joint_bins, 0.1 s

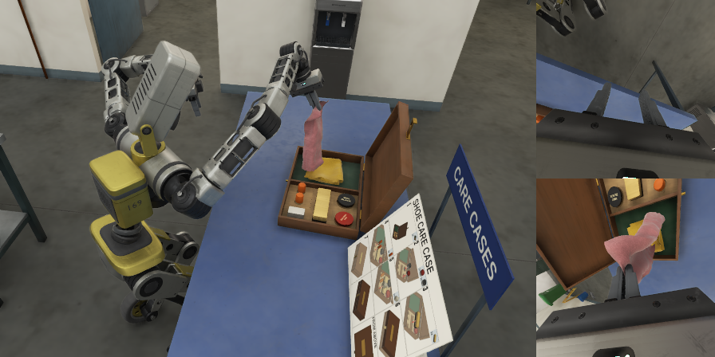R joints 127 6 -113 43 98 -102 -10, 589 -170 293, 30 -39 -87, -53 69 -49, 3. L joints 121 67 -93 121 110 -95 22, 364 246 163, 16 -11 -98, 57 82 0, 50. Torso joints 281. Base. Camera -337 -977 1037, 50 56 -66, 77 -64 3

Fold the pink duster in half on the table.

128 128 128 128 128 128 128 0 128 128 128 128 128 128 128 116 128 128 128 128
